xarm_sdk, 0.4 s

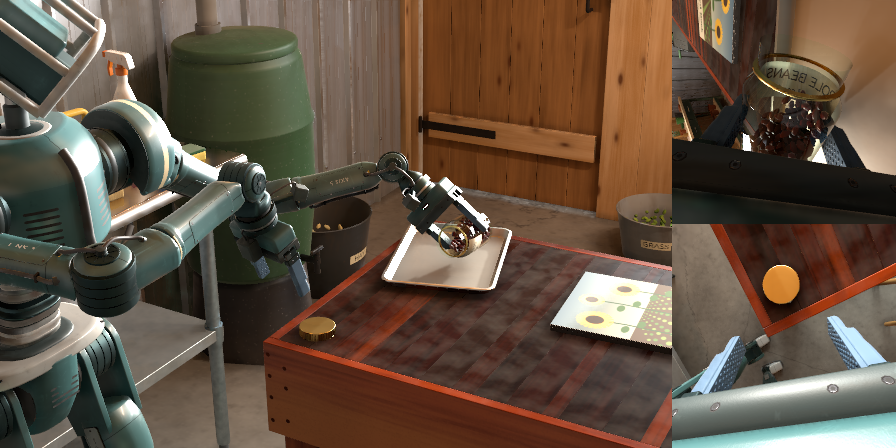R 379 211 133, 7 34 -94, 97 -23 -1, 91. L 502 679 52, 77 11 -63, -62 -5 -78, 73. Camera 1330 -1073 903, -50 77 -39, 84 54 -3
right.set_servo_cartesian([378.6, 210.8, 133.4, -179.6, -20.3, 76.7])
right.set_gripper_position(700)
left.set_servo_cartesian([501.6, 678.9, 52.0, -128.7, 1.7, -83.5])
left.set_gripper_position(565)

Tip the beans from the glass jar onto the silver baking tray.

right.set_servo_cartesian([378.4, 210.5, 133.6, -179.6, -20.3, 76.7])
left.set_servo_cartesian([501.6, 677.1, 54.0, -128.2, 4.2, -83.5])
left.set_gripper_position(491)
